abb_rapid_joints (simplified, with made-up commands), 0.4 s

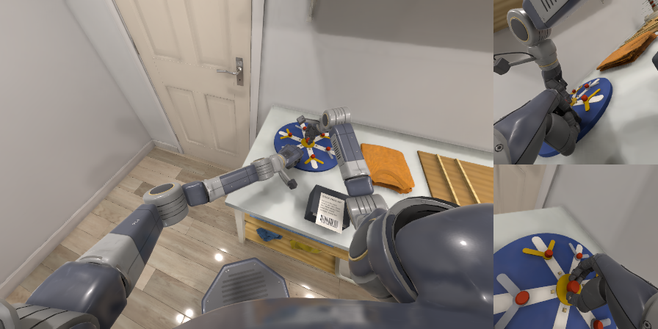R joints 52 46 -46 75 24 -72 14, 588 -419 36, -1 0 -100, 94 -33 -1, 19, tips 15 28 125, 25 62 126, 6 64 126, -10 41 57, -22 41 52. L joints -18 56 -77 52 17 -12 41, 489 -323 19, 25 -48 -84, -40 74 -54, 0, tips 21 -44 80, 17 -51 125, 6 -43 74, -10 -40 66, -22 -38 60. Torso joints 582. Base. Head -12 53. Camera 102 -15 585, 59 -13 -80, -21 -98 0
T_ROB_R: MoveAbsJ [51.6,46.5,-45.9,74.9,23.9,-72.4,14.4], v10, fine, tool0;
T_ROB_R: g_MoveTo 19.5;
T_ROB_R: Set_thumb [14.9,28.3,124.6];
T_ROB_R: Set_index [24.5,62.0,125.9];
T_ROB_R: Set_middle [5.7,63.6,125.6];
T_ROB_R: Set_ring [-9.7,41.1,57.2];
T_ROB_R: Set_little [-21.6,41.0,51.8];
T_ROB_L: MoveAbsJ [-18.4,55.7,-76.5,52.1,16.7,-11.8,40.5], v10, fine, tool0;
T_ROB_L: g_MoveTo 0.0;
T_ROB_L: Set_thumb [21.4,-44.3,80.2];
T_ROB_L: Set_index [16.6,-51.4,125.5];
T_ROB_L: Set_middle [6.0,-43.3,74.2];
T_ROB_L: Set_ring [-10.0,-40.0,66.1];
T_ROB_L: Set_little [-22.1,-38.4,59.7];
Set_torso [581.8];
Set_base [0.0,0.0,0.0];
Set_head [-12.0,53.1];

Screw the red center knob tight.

T_ROB_R: MoveAbsJ [51.0,46.8,-45.7,73.9,23.0,-72.4,15.9], v20, fine, tool0;
T_ROB_R: g_MoveTo 4.2;
T_ROB_R: Set_thumb [16.0,41.6,121.3];
T_ROB_R: Set_index [23.3,56.0,123.7];
T_ROB_R: Set_middle [5.5,58.0,123.5];
T_ROB_R: Set_ring [-10.2,42.5,55.8];
T_ROB_R: Set_little [-21.6,42.0,50.8];
T_ROB_L: MoveAbsJ [-18.8,55.9,-76.6,51.1,17.0,-11.3,40.4], v10, fine, tool0;
T_ROB_L: Set_thumb [21.4,-44.4,80.3];
T_ROB_L: Set_index [16.4,-52.5,124.8];
T_ROB_L: Set_middle [5.9,-43.3,74.1];
T_ROB_L: Set_ring [-10.1,-40.7,66.3];
T_ROB_L: Set_little [-22.4,-38.4,60.3];
Set_base [-0.2,-0.3,0.0];
